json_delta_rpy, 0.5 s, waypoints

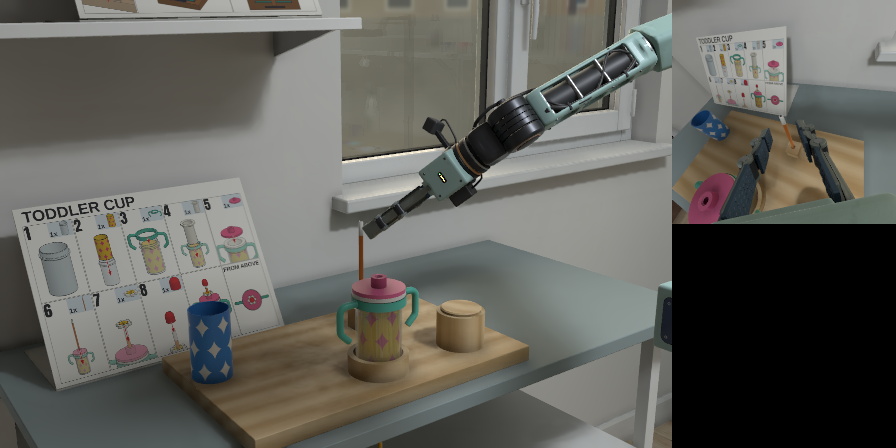R 604 181 1023, 67 39 -63, 50 -87 0, 44. Camera -408 983 1362, 79 -55 -25, -58 -82 -2

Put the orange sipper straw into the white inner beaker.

{"arm": {"position": {"x": 31.4, "y": 16.6, "z": -21.5}, "rotation": {"roll": 0.0, "pitch": 0.0, "yaw": 0.1}}}
